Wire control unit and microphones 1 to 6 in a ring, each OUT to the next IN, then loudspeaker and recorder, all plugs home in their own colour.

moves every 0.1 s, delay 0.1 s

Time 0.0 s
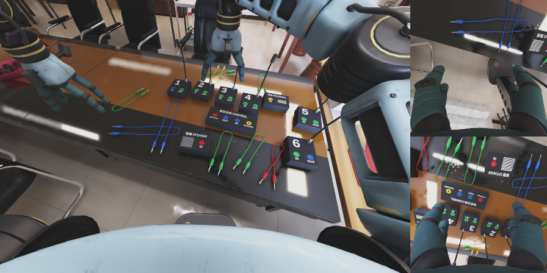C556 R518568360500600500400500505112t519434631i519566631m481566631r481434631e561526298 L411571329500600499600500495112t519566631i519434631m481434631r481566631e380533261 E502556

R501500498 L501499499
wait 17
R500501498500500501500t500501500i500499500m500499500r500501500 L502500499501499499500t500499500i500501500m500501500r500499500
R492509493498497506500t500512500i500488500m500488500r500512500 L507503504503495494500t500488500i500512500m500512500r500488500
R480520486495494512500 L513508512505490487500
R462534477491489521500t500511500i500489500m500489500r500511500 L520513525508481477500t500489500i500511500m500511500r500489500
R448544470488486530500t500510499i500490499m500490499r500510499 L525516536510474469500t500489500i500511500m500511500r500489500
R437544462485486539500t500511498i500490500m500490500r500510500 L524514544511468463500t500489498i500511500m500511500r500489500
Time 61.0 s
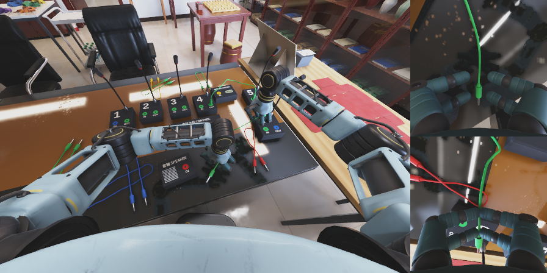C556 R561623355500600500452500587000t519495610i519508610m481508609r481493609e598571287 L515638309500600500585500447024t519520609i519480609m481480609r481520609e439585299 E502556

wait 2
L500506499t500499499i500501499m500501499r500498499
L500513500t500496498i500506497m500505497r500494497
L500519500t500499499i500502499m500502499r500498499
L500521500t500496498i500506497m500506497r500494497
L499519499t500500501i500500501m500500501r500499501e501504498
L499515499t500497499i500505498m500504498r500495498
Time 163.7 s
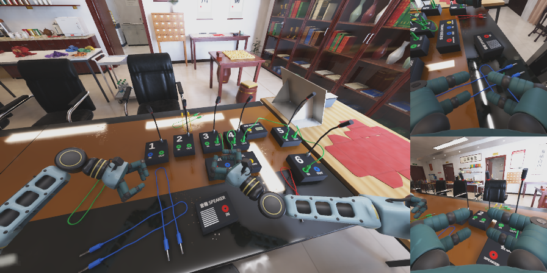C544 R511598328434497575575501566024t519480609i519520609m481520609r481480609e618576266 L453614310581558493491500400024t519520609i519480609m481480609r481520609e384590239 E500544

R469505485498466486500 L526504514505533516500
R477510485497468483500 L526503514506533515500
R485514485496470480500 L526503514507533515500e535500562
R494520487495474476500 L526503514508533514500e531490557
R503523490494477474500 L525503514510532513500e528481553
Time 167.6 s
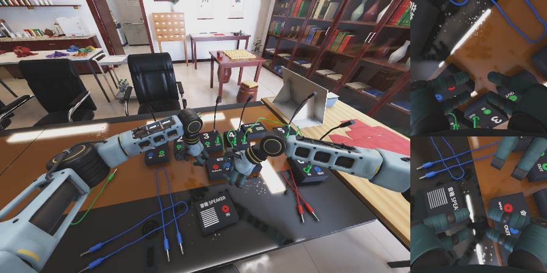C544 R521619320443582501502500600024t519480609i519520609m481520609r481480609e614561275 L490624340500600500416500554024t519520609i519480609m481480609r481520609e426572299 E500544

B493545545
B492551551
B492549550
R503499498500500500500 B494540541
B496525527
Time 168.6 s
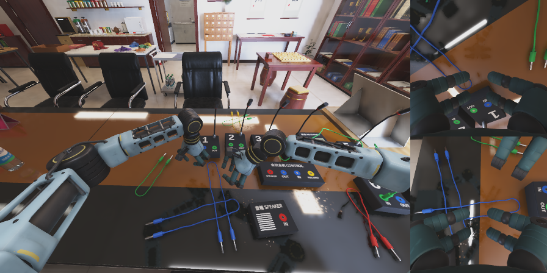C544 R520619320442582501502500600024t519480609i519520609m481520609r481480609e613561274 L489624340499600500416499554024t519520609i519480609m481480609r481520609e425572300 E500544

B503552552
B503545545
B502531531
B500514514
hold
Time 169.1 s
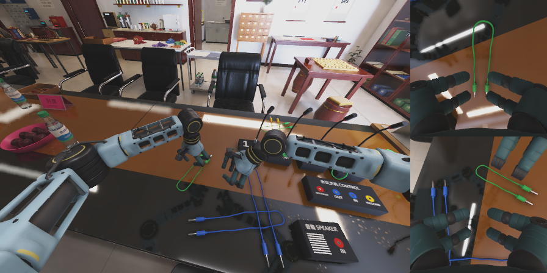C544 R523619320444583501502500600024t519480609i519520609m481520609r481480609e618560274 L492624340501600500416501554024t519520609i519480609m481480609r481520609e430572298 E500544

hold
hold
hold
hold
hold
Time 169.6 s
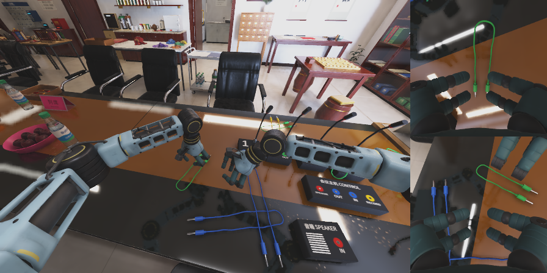C544 R522619320443582501502500600024t519480609i519520609m481520609r481480609e614561275 L490624340500600500416500554024t519520609i519480609m481480609r481520609e426572298 E500544

hold
hold
hold
hold
R499498500500495497500 L499508506
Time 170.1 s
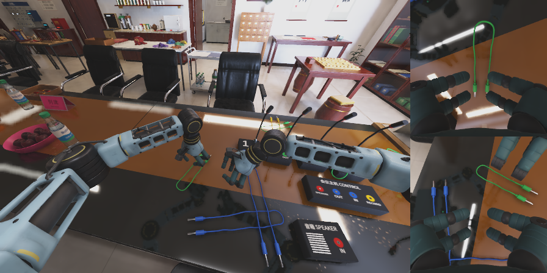C544 R522619320443582501502500600024t519480609i519520609m481520609r481480609e614561276 L490624340500600500416500554024t519520609i519480609m481480609r481520609e426572298 E500544

R499498502500489494500 L499518513
R499497504501482490500 L498531522
R499498506502477487500 L498539528
R499500507504473484500 L498538527
R500504508505470483500 L498533523
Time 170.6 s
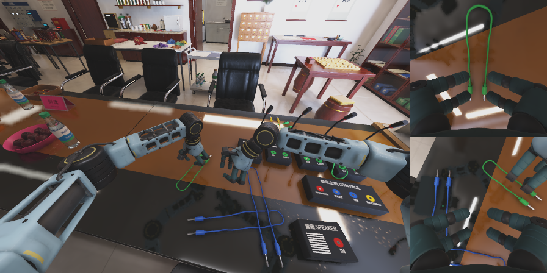C544 R522618321453588492482500598024t519480609i519520609m481520609r481480609e610560280 L490634347500600499416500554024t519520609i519480609m481480609r481520609e430574298 E500544

R501510508507468482500 L498523516501501500500
R502516508508468482500e468495524 L498516510
R502523509510468483500e468496522 L499508506
R502529509511468484500
R503533509512470486500
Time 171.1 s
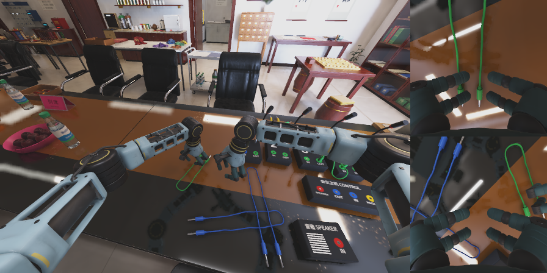C544 R523624325480597486442500582024t519480609i519520609m481520609r481480609e598558290 L490642353500600500416500555024t519520609i519480609m481480609r481520609e437577298 E500544

R503534508512472488500
R503531507511477491500
R502526506509481493500
R502519504507487495500
R501513502505491497500
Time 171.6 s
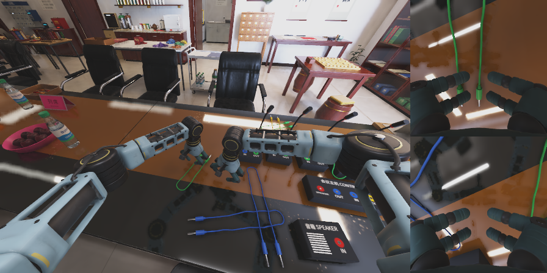C544 R525636329498600497418500557024t519480609i519520609m481520609r481480609e591559295 L490641354500600500416500555024t519520609i519480609m481480609r481520609e437577298 E500544

hold
hold
hold
hold
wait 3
L499506500t500499499i500502499m500502499r500498499
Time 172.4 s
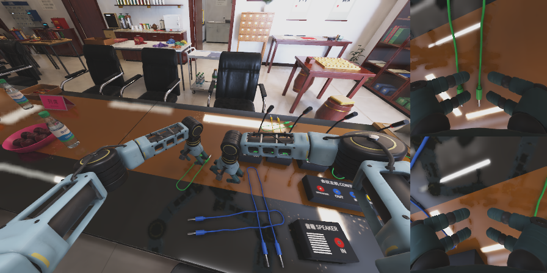C544 R525639329500600500415500552024t519480609i519520609m481520609r481480609e590560295 L490641354500600500416500555024t519520609i519480609m481480609r481520609e437577298 E500544

L499513501t500496498i500506497m500506497r500494497
L499519501500501500500t500499499i500502499m500502499r500498499
L499521501t500496498i500506497m500506497r500494497
L500519499t500500501i500501500m500501500r500499500
L500515499t500497499i500505498m500505498r500495498
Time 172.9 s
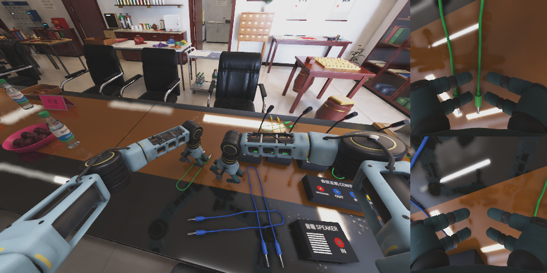C544 R525639329500600500415500553024t519480609i519520609m481520609r481480609e590560295 L490647354500600500417500555017t519517607i519484607m481484607r481516607e439579298 E500544

L499511499t500500501i500500501m500500501r500500501
L500508499t500497499i500505499m500505499r500495499
Lt500500501i500500501m500500501r500500501
Lt500500501i500498502m500498502r500503502
hold
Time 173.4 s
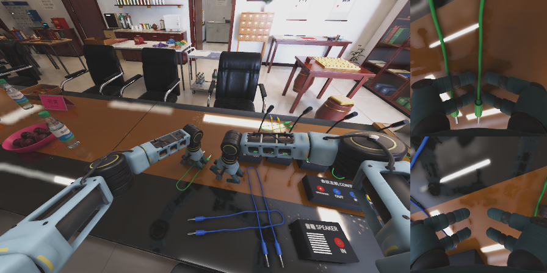C544 R525639329500600500415500553024t519480609i519520609m481520609r481480609e590560295 L490651354500600500417500556012t519515608i519487607m481487607r481512607e441580297 E500544

Lt500496502i500503502m500503502r500497502
Lt500496501i500504501r500496501
Lt500496501
Lt500495500i500505500m500505500r500495500
Lt500495500i500505500m500505500r500495500
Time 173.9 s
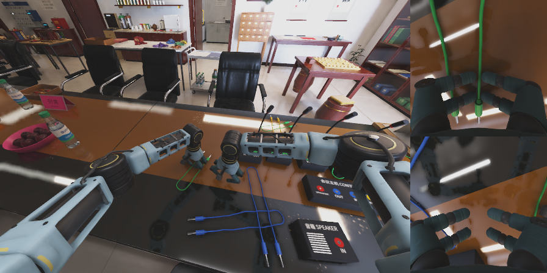C544 R525639329500600500415500553024t519480609i519520609m481520609r481480609e590560295 L490651354500600500417500556006t519511609i519489609m481490609r481511609e441580297 E500544

Lt500495500
Lt500496500i500504500m500505500r500495500
Lt500495500i500505500m500501500r500499500
Lt500495500
Lt500498499i500501499
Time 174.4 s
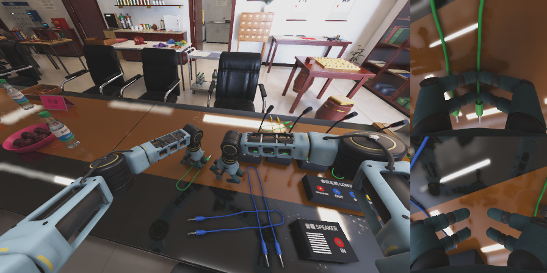C544 R525639329500600500415500553024t519480609i519520609m481520609r481480609e590560295 L490651355500600500417500556000t519506610i519493610m481492610r481509610e441580298 E500544

Lt500497497i500506496m500506496r500494496
Lt500494494i500510492m500511492r500489492
Lt500492493i500513490m500513490r500487490
hold
hold
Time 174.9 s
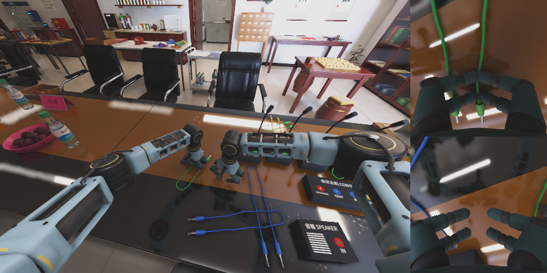C544 R525639329500600500415500553024t519480609i519520609m481520609r481480609e590560295 L490651355500600500417500556000t519505609i519493609m481493609r481508609e441580297 E500544

L498489498500499500500
L496478498500497500500e492489503
L490469498500490500500t500493495i500511492m500511492r500489492
L482468498500483500500t500495497i500508495m500507496r500494496
L475474497500476500500t500496498i500506496m500505497r500495497
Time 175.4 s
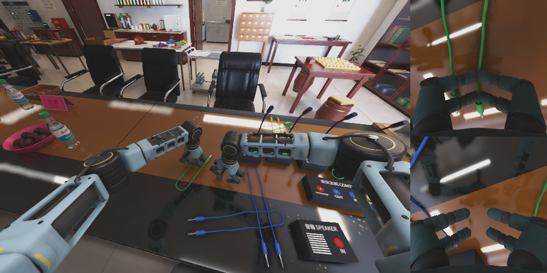C544 R525640329500600500415500553024t519480609i519520609m481520609r481480609e590561295 L489646354500600500414500551000t519505609i519493609m481494609r481507609e438579298 E500544

R498499501 L470482497500471500500t500495496i500508494m500507495r500493495
R490494507 L468490498500468500500i500509494m500508494r500492494
R479489514 L467495498500467500500t500494495i500510493m500509493r500491493
R465482524 L467498498500466500500t500493495i500511492m500510492r500490492
R455478531 L467499498500466499500t500492494i500512491m500511491r500489491
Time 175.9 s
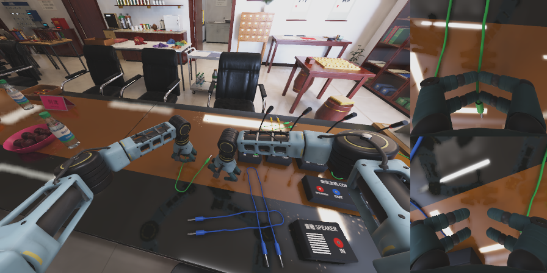C544 R522638332500600500415500553024t519480609i519520609m481520609r481480609e587561296 L477640354500600500401500513000t519506609i519493609m481494609r481507609e427577297 E500544

R449477536501501500500 L467500499500466499500i500513490m500512490
R448481536 L467500500499467500500
R455491530501501500500 L469500500499469500500e483498494
R466502523 L471499500500472500500
R479509513 L476499500500476500500
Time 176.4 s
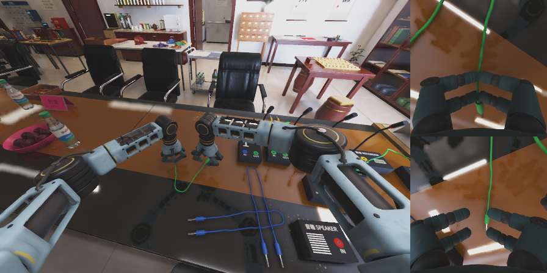C544 R504631346501600499415501553024t519480609i519520609m481520609r481480609e566561301 L465640354500600500405500468000t519505609i519493609m481494609r481507609e419578293 E500544

R490511506 L481499500500481501500
R497509502 L488499500500486501500t500494495i500509493m500508493r500492493
L492499500500491501500t500496497i500506496m500505496r500495496
L496500499500495500500
hold
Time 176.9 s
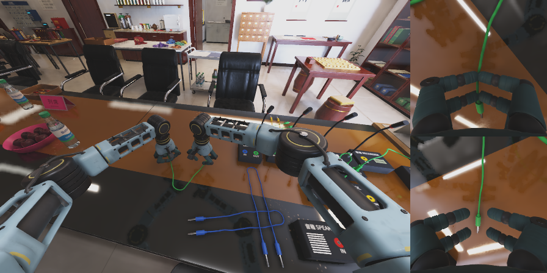C544 R500635349500600500415500553024t519480609i519520609m481520609r481480609e558563301 L458640355500600500415500447000t519506609i519493610m481494609r481507609e414578292 E500544

hold
L500499499r500494496
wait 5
R502499499 L502499499
hold
hold
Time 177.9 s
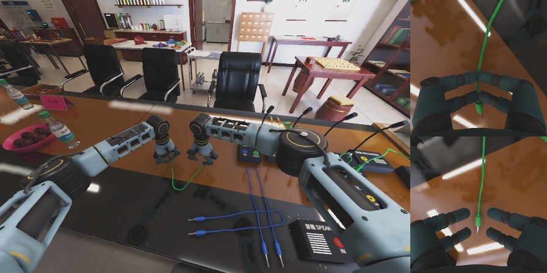C544 R500635349500600500415500553024t519480609i519520609m481520609r481480609e558563301 L458640355500600500416500446000t519506609i519493610m481494609r481507609e414578291 E500544

hold
hold
R501505499500501500500t500501499i500499499m500499499r500502499e496499500
R501513499500502500500t500503498i500494497m500495497r500506497
R501526499500504500500t500501499i500498499m500498499r500502499
R502536499500505500500t500504498i500494497m500494497r500506497
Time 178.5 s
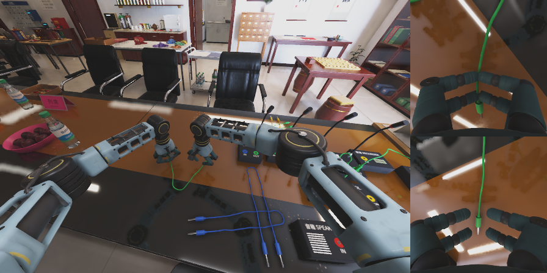C544 R500637349500600500416500554020t519482608i519518608m481518607r481483608e558563301 L458640355500600500416500446000t519506609i519493610m481494609r481507609e414578292 E500544

R502536500t500502502i500499502m500499502r500501502
R502531499t500502500i500497499m500497499r500503499
R501522499t500499502i500502502m500502502r500498502
R501516499500501500500t500500501i500501501m500501501r500499501
R500510499m500501502
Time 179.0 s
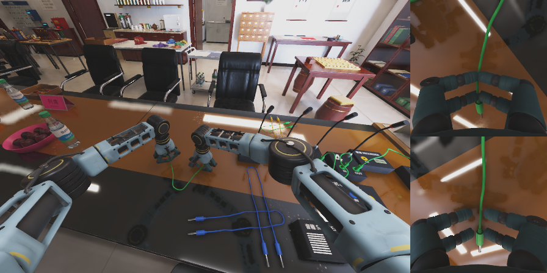C544 R500649349501600500418501558016t519484608i519515608m481516608r481485608e554570300 L458640355500600500416500446000t519506609i519493610m481494609r481507609e414578291 E500544

R500507499
R501504499
hold
L501499499
Rt500505500i500496500m500495500r500505500 L501499499
hold
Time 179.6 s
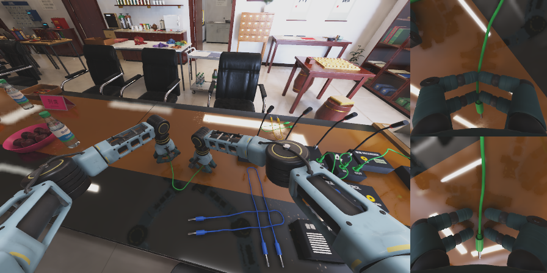C544 R500651349500600500419501558016t519484609i519516609m481516609r481484609e553572299 L458640355500600500416500446000t519506609i519493610m481494609r481507609e414578292 E500544

Rt500505500i500496500
Rt500505501i500496501m500496501r500504501
Rt500504501i500496501m500496501r500504501
Rt500504501i500496501m500496501r500504501
Rt500505500i500495500m500500501r500500501
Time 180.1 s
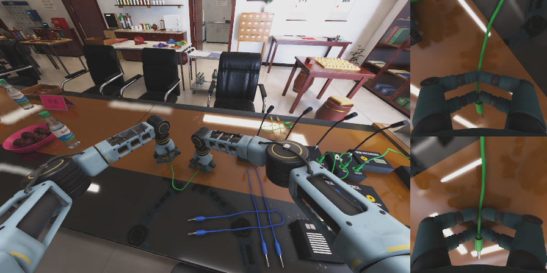C544 R500651349500600500419500558003t519492609i519511609m481510609r481490609e553572299 L458640355500600500416500446000t519506609i519493610m481494609r481507609e414578292 E500544

Rt500505500i500495500m500501500r500499500
Rt500505500i500495500
Rt500502498i500498498m500497498r500503498
Rt500504496i500493495m500492495r500508495
Rt500507493i500489491m500488492r500512492
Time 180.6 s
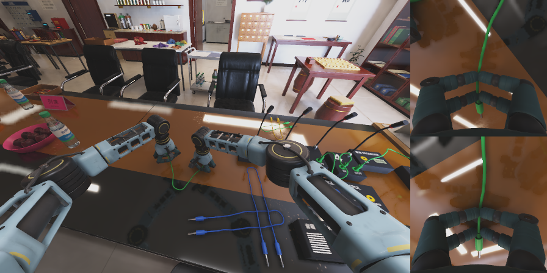C544 R500651349500600500419500558000t519495610i519509610m481510609r481490609e553571300 L458640355500600500416500446000t519506609i519493610m481494609r481507609e414578292 E500544

Rt500508493i500487490m500488491r500512491
hold
Ri500488491
hold
hold
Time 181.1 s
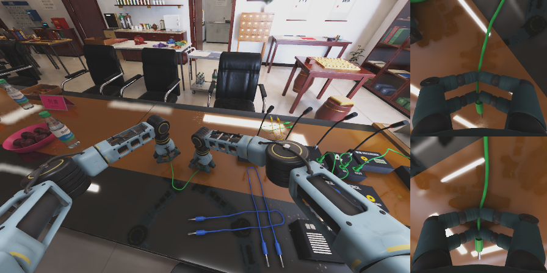C544 R500652349500600500419500558000t519496609i519508609m481507608r481493608e553572299 L458640355500600500416500446000t519506609i519493610m481494609r481507609e414578292 E500544

L501493495499494499500
L501486491497488498500
L500477486496481496500
R501498498 L500470483494476495500
R502487498500500501500 L499465480493471493500i500507495m500506495
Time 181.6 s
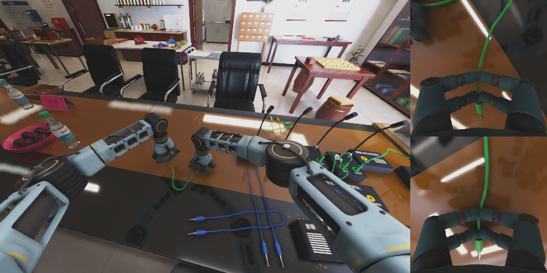C544 R500652349500600500419500558000t519496609i519508609m481507608r481493608e553572299 L458635352503600497424501435000t519506609i519493610m481494609r481507609e412577291 E500544

R502473497498502502500 L499461479493468492500t500495496i500508494m500507494r500493494
R504460493493506506500t500505496i500491494m500493495r500508495 L498459477494466491500t500494495i500509493m500508493r500491493
R505453488488511510500t500504498i500494497m500495497r500505497e525482505 L498459477494465490500t500493495i500510492m500510493r500490493
R508454485483516515500t500504497i500493496m500494496r500506496 L497461477494466488500t500493494i500511491m500510492r500489492
R509457482480519518500t500505496i500492494m500493495r500507495 L497463478494467485500t500492494i500512490m500511491r500488491
